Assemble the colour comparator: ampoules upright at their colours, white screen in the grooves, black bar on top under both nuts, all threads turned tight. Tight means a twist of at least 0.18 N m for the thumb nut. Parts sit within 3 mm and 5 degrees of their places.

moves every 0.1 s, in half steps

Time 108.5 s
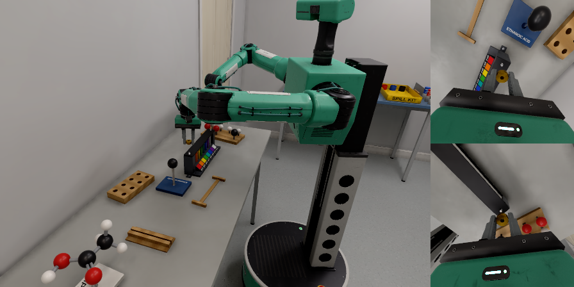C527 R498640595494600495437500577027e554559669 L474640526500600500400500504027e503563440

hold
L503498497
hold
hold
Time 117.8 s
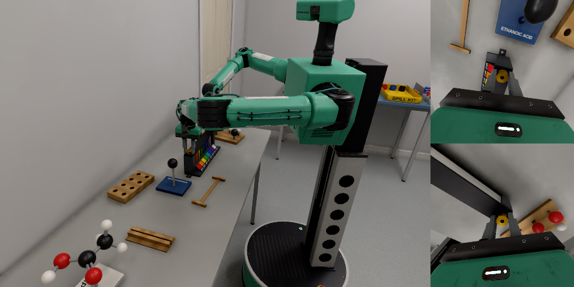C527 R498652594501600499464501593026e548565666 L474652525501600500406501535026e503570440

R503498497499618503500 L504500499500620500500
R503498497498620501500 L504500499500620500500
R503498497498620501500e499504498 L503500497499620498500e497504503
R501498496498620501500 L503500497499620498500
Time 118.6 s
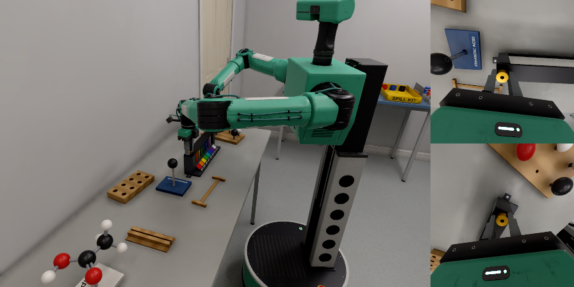C527 R498652594500600499598500518025e549567666 L474652525500600500553500585026e503571440

R501498497499620503500e500504500 L503500497498620501500e497504503
R501498497499618503500 L503500497498618501500
R501498497499618503500 L502500495497618499500e499500504
R501498497498620501500 L502500495497620499500
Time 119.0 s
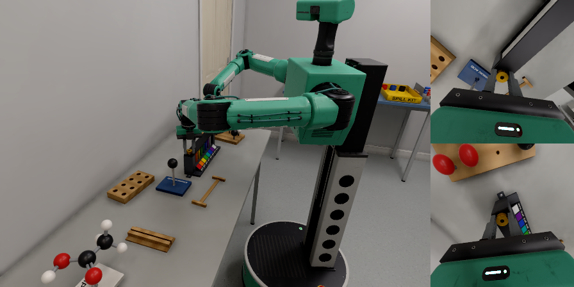C527 R498652594499600500576501435025e549568667 L474652525500600500599500512026e503571440

R501498497500620500500e495504498 L502500495498620501500
R501498497500618500500 L502500495500620500500
R501498497500618500500e495502498 L501500496500620500500e498504501
R501498497501618502500 L501500496498620501500
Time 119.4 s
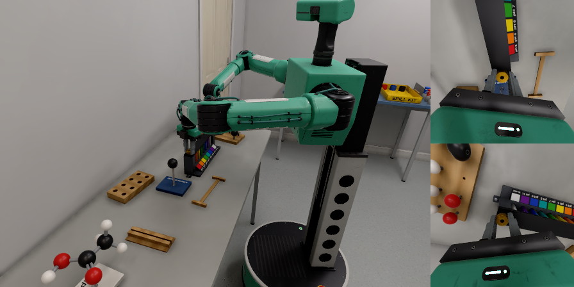C527 R498652594500600501510501400025e549569667 L474652525500600500579501439026e503572439

R501498497501620502500 L501500496498620501500e499502504
R501498497498620501500e497504499 L501500496499620498500
R501498497498620501500 L501500496499620498500
R501498497498618501500 L501500496500618500500
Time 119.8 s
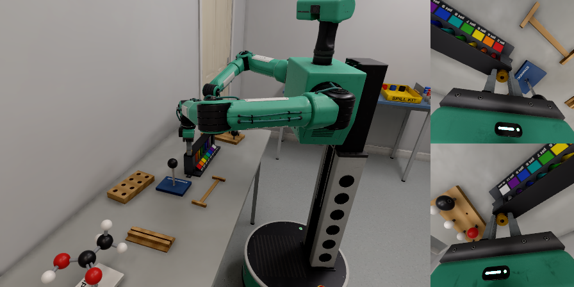C527 R498652594501600501421501438025e548570667 L475652525500600500491500400026e503572439

R501498497498618501500e500508500 L501500497500618500500e499504503
R501498497500620500500 L501500497498620501500
R501498497500610500500e497502499 L501500497500612500500
R501498497500570500500 L501500497500570500500
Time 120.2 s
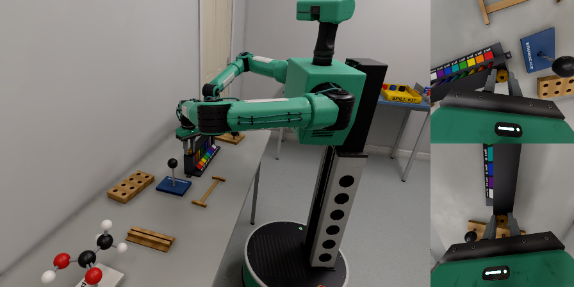C527 R498652594501600500402501519025e549571667 L474652525500600500419501442026e503573439

R501498497500526500500 L501500497500526500500
hold
hold
R501498497500450500512 L501500497500450500512e499498503
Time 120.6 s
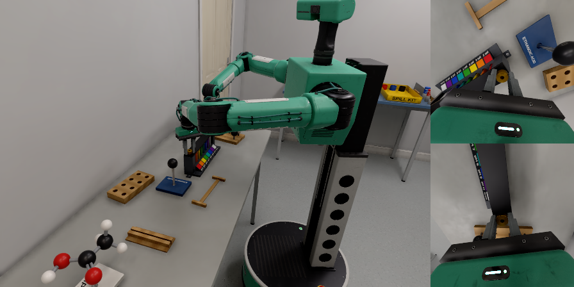C527 R498652594502600500405501530025e549571667 L474652525500600500412500452026e503573439

R501498497500400500500 L501500497500400500500
R503498497498382501500e497492497 L502498499500380500500
R503496497498382501500 L502496499501380502500
R504496499500380500500 L504498499501382502500e499498503
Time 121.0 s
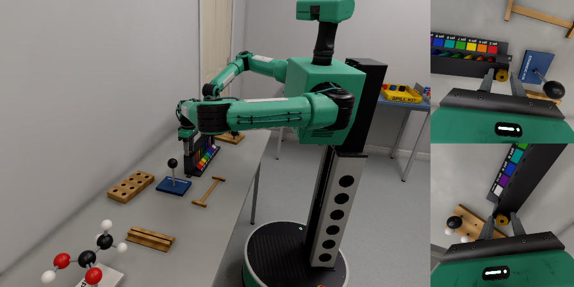C527 R498652594501600500412501453037e549570667 L474652525500600500474500404038e503572439

R504498499500380500500 L503498497500382500500
R501498497500380500500e494498496 L501496497500380500500e497500503
R501498497500382500500 L501498497500380500500
R501498497500380500500e494494496 L501498497500380500500e497498503
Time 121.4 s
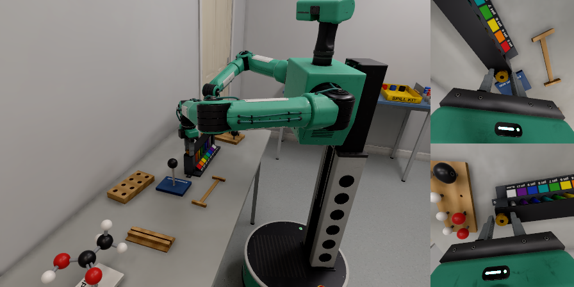C527 R498652594501600500470500404037e549570667 L474652525500600500549500413038e503572439

R501498497500380500500 L501498497500380500500
R501498497498380501500 L502498499500380500500e499500503
R502498499500380500500 L504498499500380500500
R502498499500380500500e497492499 L502498499501380502500e497498503
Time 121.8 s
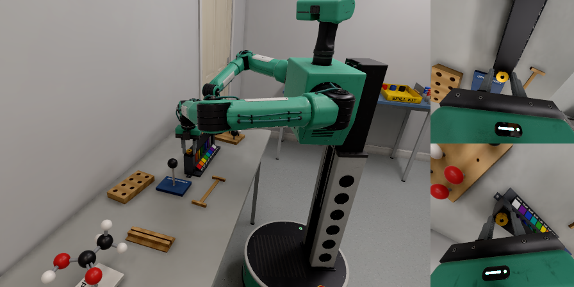C527 R498652594501600500564499423037e548569667 L474652525501600500600499494038e503572440

R503498497500380500500 L501500497501380502500
R501496497500380500500 L501498497500380500500e499500503
R501498497500380500500 L503498497500380500500
R502498499500380500500e497500497 L504498499500380500500e499496504
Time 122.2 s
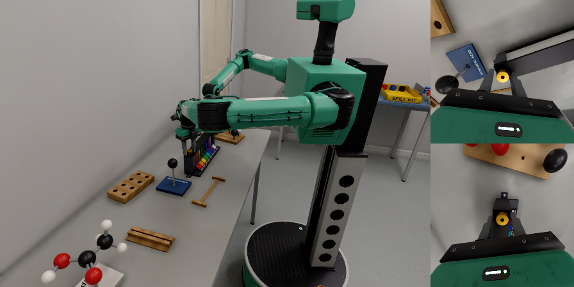C527 R498652594501600500600499502037e548567666 L474652525500600500567500574038e503571440

R504498499500380500500 L504498499500382500500
R502496499500382500500e497496497 L502496499500382500500e497498503
R501498497500382500500 L501498497501380502500
R501500497500380500500 L501500497501380502500e499498504
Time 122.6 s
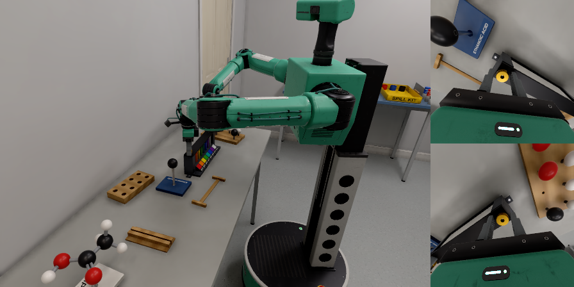C527 R498652594501600500562500578037e548567666 L474652525500600500486500599038e503570440

R503500497500380500500e494496496 L503500497502380499500
R502496499500380500500 L502496499502380499500
R502496499500380500500 L502498499500380500500e499500504
R502498499500380500500 L502498499501380502500
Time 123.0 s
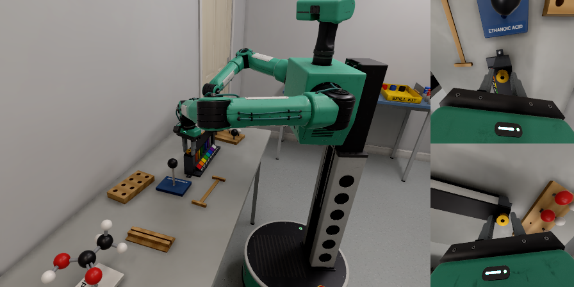C527 R498652594501600499478501597037e548566666 L474652525501600500414501551038e503569440

R501498497500388500500e494496496 L502498499501390502500e499496503
R501498497500430500500 L503498497500430500500
R501498497500474500500 L501498497500474500500
hold
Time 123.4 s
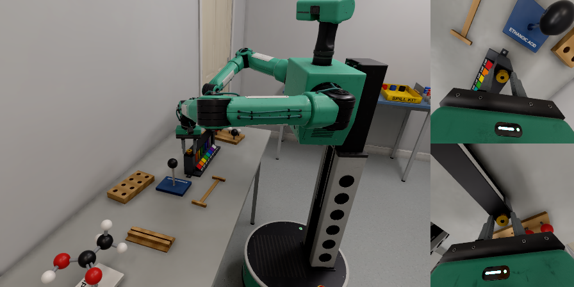C527 R498652594502600499431502572037e548566666 L474652525501600500400501500038e503569440

hold
R504498499501550502484 L503498497500550500484
R504498499501600502500e497500497 L503498497500598500500
R501498497500618500500 L501498497500618500500
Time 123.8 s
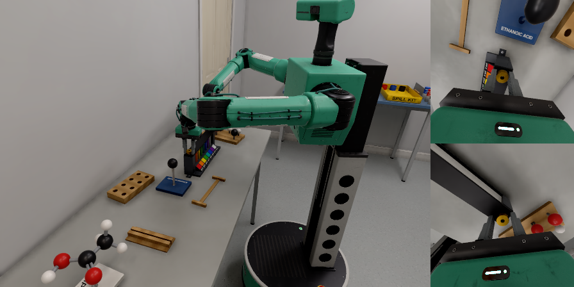C527 R498652594501600499460501592037e548566666 L474652525500600500406500534026e503569440

R501496497498620501500 L504498499500620500500e498504507
R501498497498620501500 L504498499500620500500
R502498499498618501500 L504498499500620500500
R502498495498618501500e497504499 L504498499499620498500e501504502
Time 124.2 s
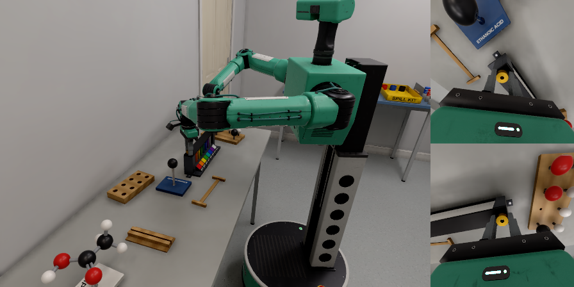C527 R498652594500600499546501589025e549567667 L474652525500600500468500595026e503571440

R502498495498620501500 L503498497497618499500
R502498495498620501500 L503498497498620501500e499502504
R502498495498620501500e497506499 L503498497500620500500
R501498496498620501500 L505498496499620498500
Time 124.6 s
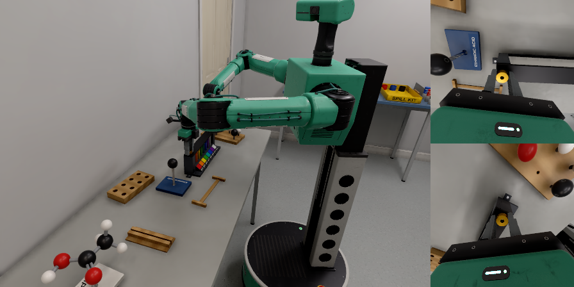C527 R498652594500600500598501520025e549568667 L474652525500600500553500585026e503570440

R501498496498618501500e494504496 L503498497497618499500
R501498496499620503500 L502498495498620501500e498504507
R501498496499620503500 L502498495500620500500
R501498496499620503500e497506497 L502498495498620501500e496502501
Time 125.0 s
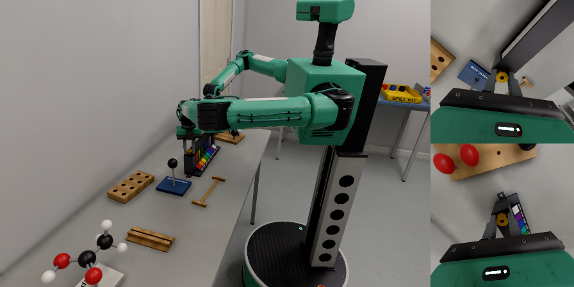C527 R498652594500600500577501436025e549569667 L474652526500600500599500512026e503571440

R501498496499620503500 L502498495498618501500
R501498496499620503500 L502498495498620501500e499504503
R501498497498620501500 L501498496500620500500
R501498497500618500500e495504498 L501498496499620498500e498504505
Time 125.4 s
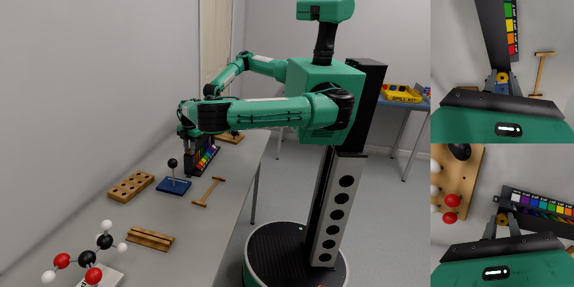C527 R498652594500600501510501401025e549570667 L475652525499600500579501439026e503572439

R501498497500620500500 L501498496498620501500
R501498497500620500500 L501498496498618501500e499500503
R501498497500620500500e494504496 L501498496500620500500
R501498497499620503500 L501498496500620500500
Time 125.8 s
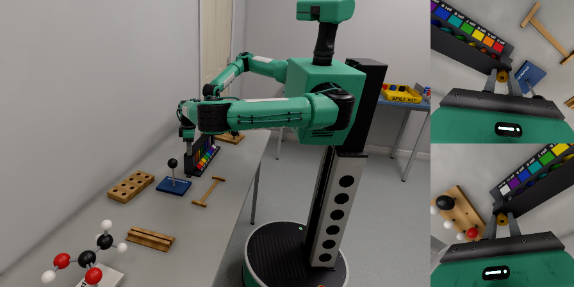C527 R498652594501600501422501437025e549571667 L475652525500600501491501400026e503572439

R501498497499620503500 L501500496500620500500e498502505
R501498497498620501500e497506499 L501500497500620500500
R501498497498612501500 L501500497498612501500
R501498497500570500500 L501498497498570501500
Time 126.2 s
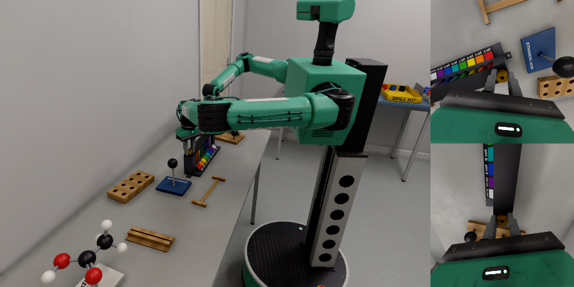C527 R498652594501600500400501509025e549572667 L475652525500600501424501435026e503572439

R501498497500528500500 L501498497500526500500
hold
hold
R501498497500450500512 L501498497500450500512
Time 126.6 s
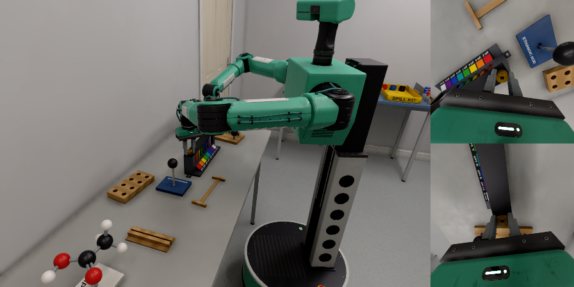C527 R498652594501600500405501531025e549573667 L474652525500600500412500452026e503572439

R503498497500400500500e495494498 L501498497500402500500e498500505
R503498497500380500500 L502500499500382500500
R502498499500380500500 L502498499501380502500e499498503
R502498499499380498500 L504498499501380502500
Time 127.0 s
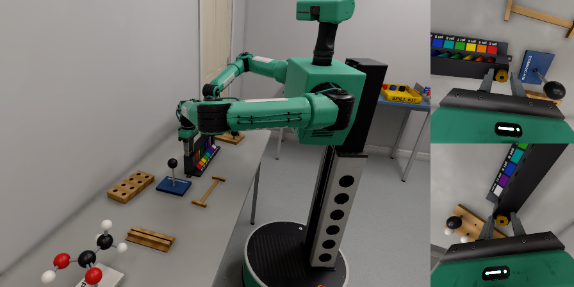C527 R498652594501600500407501463037e549572667 L474652525500600500463500407038e503572440

R502498499499382498500e495492498 L504498499500382500500e499502503
R503498497500380500500 L501498497500382500500
R501496497498380501500 L501498497500380500500e499500503
R501496497498380501500 L503498497500380500500
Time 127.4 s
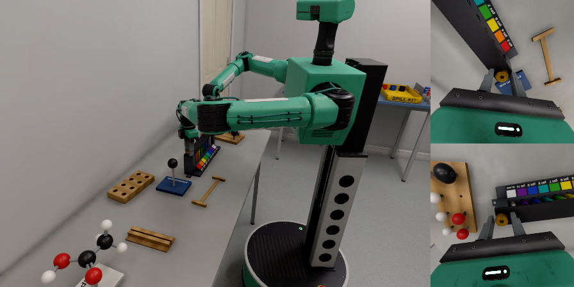C527 R498652594502600500481500402037e549571667 L474652525500600500558500418038e503572440

R502498499501380502500e494492496 L502498499501380502500e499498503
R502498499501380502500 L502498499501380502500
R501498497500380500500 L501498497500380500500e499498503
R503500497500380500500 L503500497500380500500
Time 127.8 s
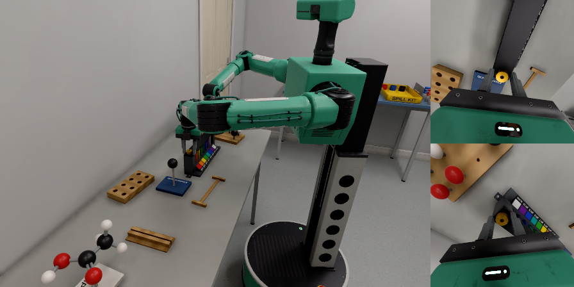C527 R498652594501600500564499423037e549569667 L474652525500600500600500493038e503571440

R501498497500380500500e497500499 L502498499500380500500e499496504
R502498499500380500500e497494499 L502498499500380500500
R502496499500380500500 L501496497501380502500
R501496497500380500500 L503498497501382502500
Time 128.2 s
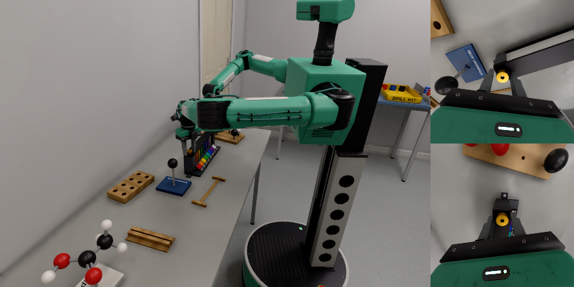C527 R498652594501600500600499502037e549569667 L474652525500600500568500573038e503571440

R503498497500380500500e494494496 L503498497500382500500e499500504
R503498497500380500500 L501498497500380500500
R502498499500380500500 L502498499501380502500e499498504
R502498499500380500500 L504500499503380501500
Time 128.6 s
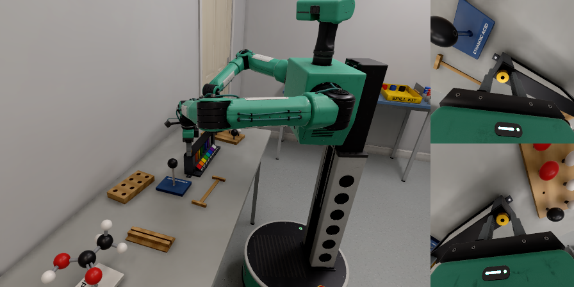C527 R498652594501600499561500579037e548568666 L474652525500600500486501599038e503570440

R501498497500380500500e494494496 L502498499502380499500e499496503
R503498497500380500500 L501498497500380500500
R502496499500380500500 L501496497500380500500
R502498499500380500500e494496496 L504498499501380502500e499498504
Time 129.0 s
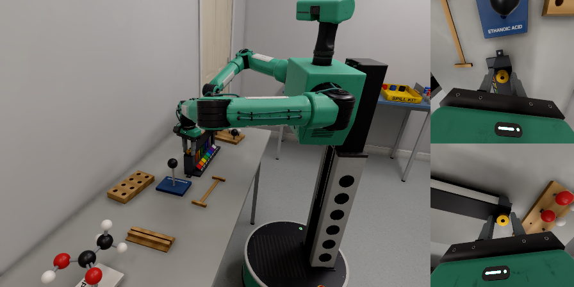C527 R498652594501600499477501597037e548567666 L474652525501600500414501552038e503570440

R501498497500388500500 L502498499501388502500
R501498497501430502500 L502498499500430500500
R502498499501474502500 L501498497500474500500
hold
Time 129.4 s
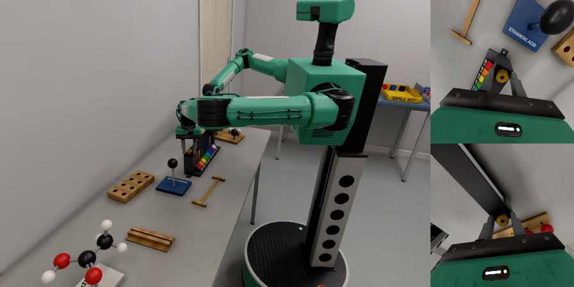C527 R498652594501600499431501572037e548566666 L474652525501600500400501500038e503569441

hold
R503498497500550500484 L501500497500550500484e499498504
R503498497500598500500 L501500497500598500500
R501498497500618500500e498500501 L501498497500618500500
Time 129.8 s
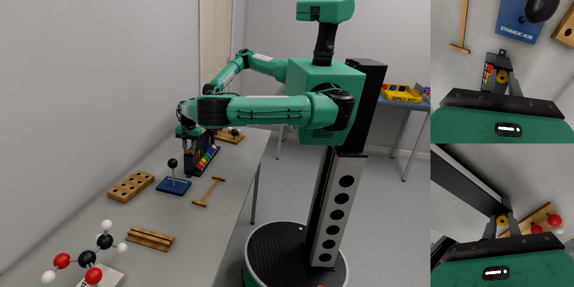C527 R498652594500600499459501591026e548567666 L474652525500600500406500535026e503569441

R503498497497620499500 L503498497500620500500
R503498497498620501500 L503498497500620500500
R503498497498620501500e499506498 L503498497499620498500e498504505
R503498497498620501500 L503498497499620498500
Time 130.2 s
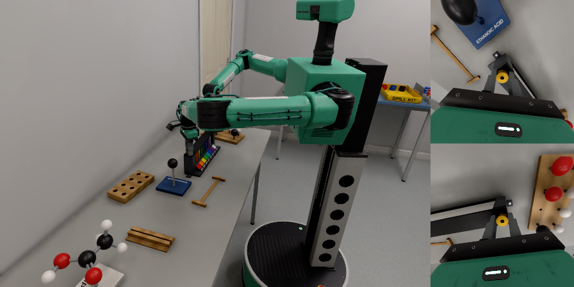C527 R498652594500600499546501589025e549567667 L474653525500600500469500595026e503570440

R502498495498620501500 L503498497497618499500
R502498495498620501500e497504499 L503498497497620499500e499506504
R502498495498620501500 L503498497500620500500
R502498495499618503500 L503498497500620500500e498502507
